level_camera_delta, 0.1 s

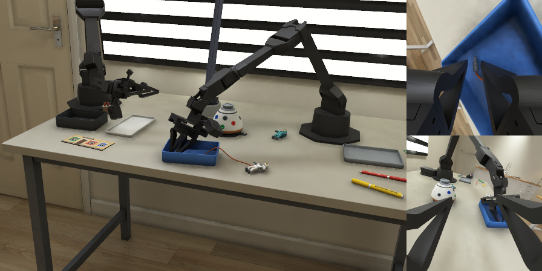R -159 388 1407, 95 4 -31, -28 -32 -91, 66. L -70 521 1218, -45 86 -25, 62 50 61, 19. Camera 542, 1 36 93, 100 -3 0

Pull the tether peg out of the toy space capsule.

R500500500500500500500 L500500500500500500501
